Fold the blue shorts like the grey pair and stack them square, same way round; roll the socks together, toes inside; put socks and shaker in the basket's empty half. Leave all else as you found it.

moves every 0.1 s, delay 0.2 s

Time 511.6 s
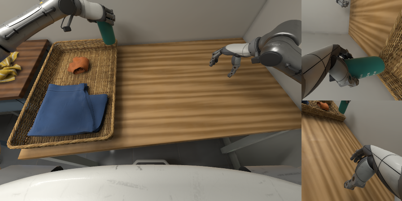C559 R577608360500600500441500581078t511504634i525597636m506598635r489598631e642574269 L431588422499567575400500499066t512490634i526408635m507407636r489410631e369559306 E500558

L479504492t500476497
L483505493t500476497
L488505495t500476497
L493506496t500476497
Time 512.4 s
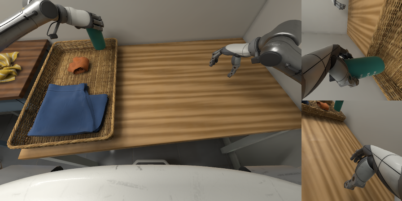C559 R577608360500600500441500581078t511504634i525597636m506598635r489598631e642574270 L418594417499567574400500499066t512490634i526408635m507407636r489410631e363560299 E500558

L498517498t500476497
L498516498t500476497
L499516498t500476497
L499516498t500476497
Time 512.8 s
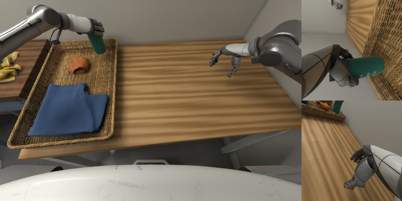C559 R577608360500600500441500581078t511504634i525597636m506598635r489598631e642574270 L417601417499567574400500499066t512490634i526408635m507407636r489410631e364564298 E500558

L499515498t500476497r501504500
L500513498t500476497
L500507499t500476497
L500501499t500476497i498513499
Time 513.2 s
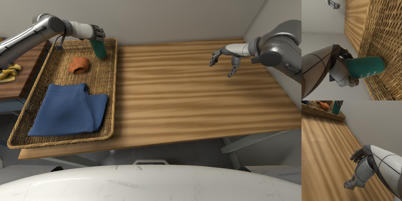C559 R577608360500600500441500581078t511504634i525597636m506598635r489598631e642574270 L417608416499567574400500499066t512490634i526408635m507407636r489410632e364568298 E500558

Lt500476497m499508498
Lt500476497
Lt500475497
Lt500475497
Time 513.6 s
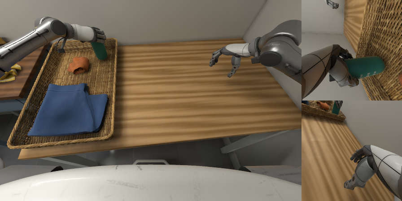C559 R577608360500600500441500581078t511504634i525597636m506598635r489598631e642574270 L417610416499567574400500499066t512490634i525408635m506408635r489410632e364568298 E500558

Lt500475497
L501498499t500475497
Lt500475497
Lt500475497
Lt500475497m500507499r500503499
